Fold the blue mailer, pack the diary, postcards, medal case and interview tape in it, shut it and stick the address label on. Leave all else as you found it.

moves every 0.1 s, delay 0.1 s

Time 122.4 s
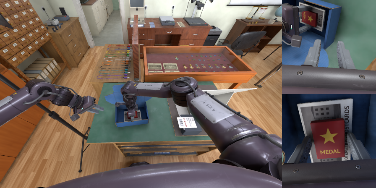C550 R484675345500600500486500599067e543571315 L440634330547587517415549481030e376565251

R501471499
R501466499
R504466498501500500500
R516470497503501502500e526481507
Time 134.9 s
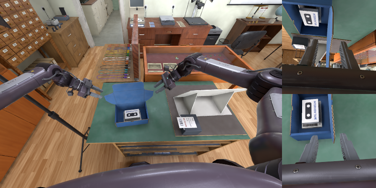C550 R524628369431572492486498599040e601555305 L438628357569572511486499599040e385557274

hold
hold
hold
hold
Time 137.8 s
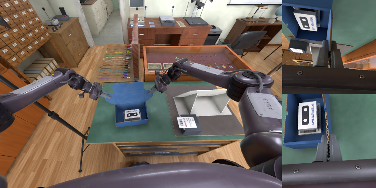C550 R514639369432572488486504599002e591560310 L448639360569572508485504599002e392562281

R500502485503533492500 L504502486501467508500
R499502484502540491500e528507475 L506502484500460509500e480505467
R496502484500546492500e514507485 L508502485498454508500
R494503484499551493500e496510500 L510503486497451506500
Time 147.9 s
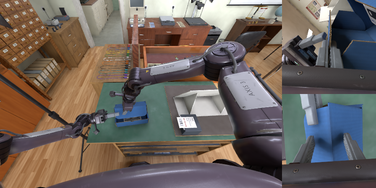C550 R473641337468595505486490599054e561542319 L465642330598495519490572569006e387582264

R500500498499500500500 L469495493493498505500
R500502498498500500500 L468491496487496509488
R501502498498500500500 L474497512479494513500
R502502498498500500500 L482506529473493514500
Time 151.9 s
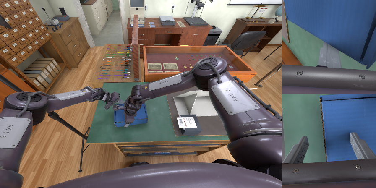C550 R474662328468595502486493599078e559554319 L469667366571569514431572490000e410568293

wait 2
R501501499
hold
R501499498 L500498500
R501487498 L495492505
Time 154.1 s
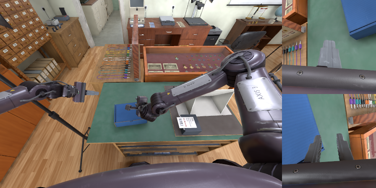C550 R493637351470561573508425566028e578546316 L432624356568561541490563423000e375550256

hold
R500499498
hold
R500500499
hold
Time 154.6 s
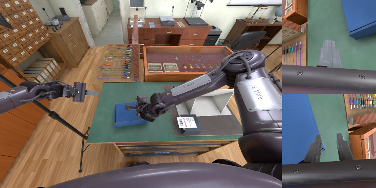C550 R493637351470561573508425566028e578547317 L432624356568561541489563423000e375550256

hold
hold
B497500496
B487502485
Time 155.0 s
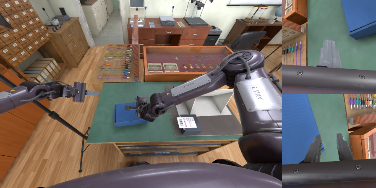C550 R493637351470561573508425566028e578547317 L432624356568561541489563423000e375550256

B473505470
B459507455
B450509445
B444510439
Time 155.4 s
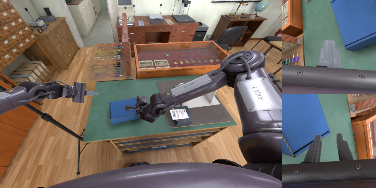C550 R493637349470561573508425566028e579546315 L433624355568561541489563423000e375549253

B443511437
B446510439
B453509446
B462507457
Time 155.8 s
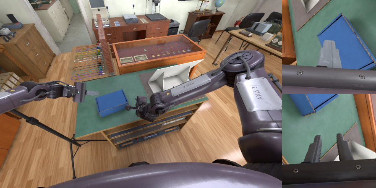C550 R492637351470561573508425566028e575547322 L432624357568561541489564424000e373550257

B474505470
B488502485
hold
hold
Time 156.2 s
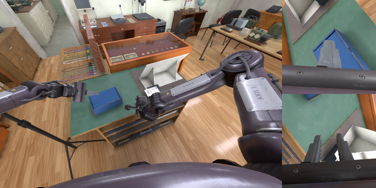C550 R493637352470561573508425566028e578547318 L432624358568561541489563423000e375550259

hold
hold
hold
hold
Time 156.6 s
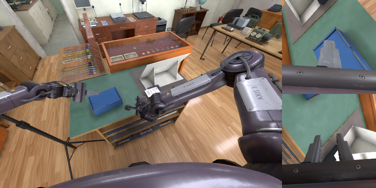C550 R493638350470561573508425566028e578547316 L433625356568561541489563423000e375550255

hold
hold
R501500501
hold
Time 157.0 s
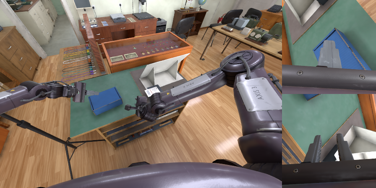C550 R493637351470561573508425566028e578547317 L432624356568561541489563423000e375550256

R501501498 L501501498
R501507498e499509500 L501507498e501509503
R501515499e500517500 L501515498e501517503
R501521499e498520501 L501520499e502520504
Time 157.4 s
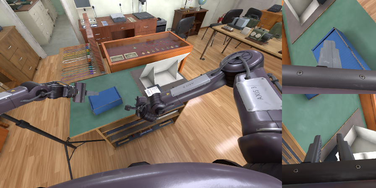C550 R493638351470561573508425566028e578547317 L432625356568561541489563423000e375550257

R501523500e496519501 L501522500e501520505
R501521499e498520501 L502521499e502521504
R502516499e500518500 L501516499e501518503
R502517499e500519500 L501516499e501518503
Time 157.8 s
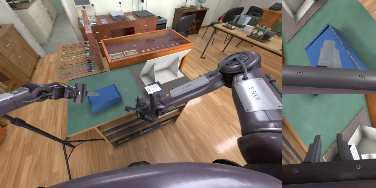C550 R493640351470561573508425566028e577547317 L433627356568561541489563423000e375550257

R501520499e500522500 L502519498e501522503
R501516499e500518500 L501516499e501519503
R501514499e499515500 L500515499e501516503
R501514499e499516500 L501514499e501516503
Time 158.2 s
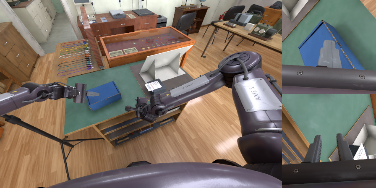C550 R493639351470561573508425566028e577548317 L432626356568561541489563423000e375551257

R501518499e499520500 L502517499e501519503
R501517499e501521500 L501516499e501521502
R501512499e502517499 L501511499e501517501
L501504499
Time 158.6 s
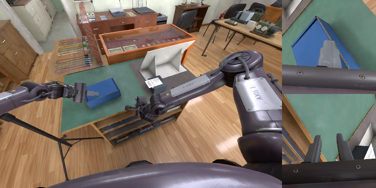C550 R493638351470561573508425566028e578547317 L432625356568561541489563423000e375550256

R501500499
hold
hold
hold
R509495509509506498500
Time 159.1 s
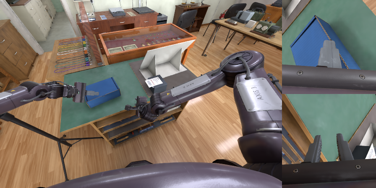C550 R493638351470561573508425566028e578547317 L432625356568561541489563423000e375550256

R518490518517513496500
R524487524521519493500
R527485528522523491500
R527485529520526488500
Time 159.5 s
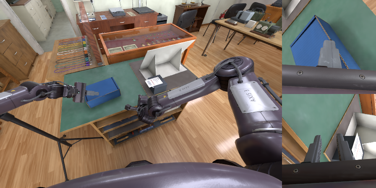C550 R499634358487545588513412547028e576555317 L432625356568561541489563423000e375550256

R526488527516527487500
R521497521511523489500
R513503515507516492500
R506503508503508496500
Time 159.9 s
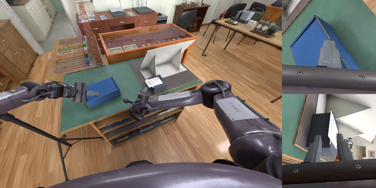C550 R509630370529521593509402520028e571575314 L432625356568561541489563423000e375550256

R502501502501503499500
hold
hold
R507501512 L493494501495493496500
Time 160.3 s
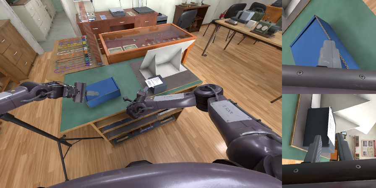C550 R511631373537517591506402516028e567578313 L433625356568561541489563423000e375550256

R512503524 L484489503490487492500
R512503523 L479487506486483489500
R508502516 L476486510483482487500
R506501510 L473483513482482487500
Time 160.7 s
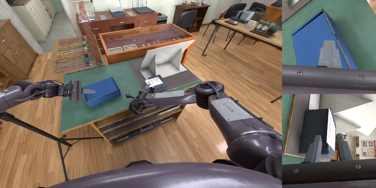C550 R515633381537517591506401516028e567574315 L425621359567559545514549414000e374551254

R503501505500500500472 L471481516480483488500
L470484517477484491500
R501498500 L473489517477486494500
R501493499 L484498511481490498500
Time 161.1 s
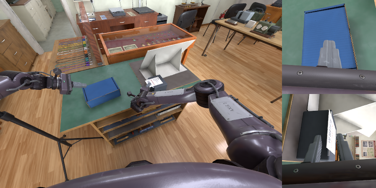C550 R516633384537517591506401516028e567574315 L413614365566561543540520411000e376549258

R502487499 L494505504486494502500
R502478499 L499505500493498503500
R500470499500499501500
R492467499496492504500 L501499498500500500500
